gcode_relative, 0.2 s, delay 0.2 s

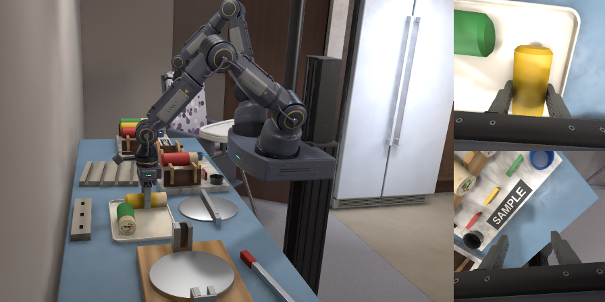R 322 -403 171, 0 0 -100, -68 -74 0, 65. L 535 257 26, 0 0 -100, 3 -100 0, 47. Base. Camera 668 1553 590, -27 -92 -29, -96 27 6

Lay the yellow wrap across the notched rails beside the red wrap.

T2 G91 G1 X-1.1 Y-1.9 Z29.3 A0.0 B0.0 C0.0 S44.3
